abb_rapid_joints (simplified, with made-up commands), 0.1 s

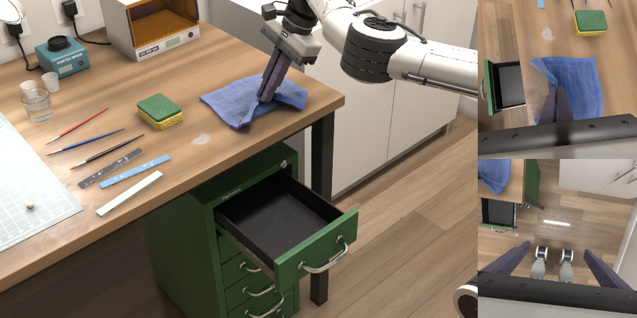R joints 137 1 -111 63 -40 97 -123, 440 14 1018, 0 0 -100, 0 -100 0, 128. L joints 102 39 -105 71 77 -86 122, 627 371 803, 24 34 -91, 97 -4 24, 4. Torso joints 177. Camera -213 1036 1478, 64 -44 -62, -61 -79 -7
T_ROB_R: MoveAbsJ [137.2,0.5,-110.9,63.0,-40.0,97.1,-123.5], v10, fine, tool0;
T_ROB_R: g_MoveTo 128.0;
T_ROB_L: MoveAbsJ [102.3,38.6,-104.6,71.0,76.7,-85.6,122.5], v10, fine, tool0;
T_ROB_L: g_MoveTo 3.9;
Set_torso [177.3];

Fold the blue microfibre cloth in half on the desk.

T_ROB_L: MoveAbsJ [101.1,34.4,-105.5,62.4,75.0,-79.2,120.3], v400, fine, tool0;
T_ROB_L: g_MoveTo 0.0;
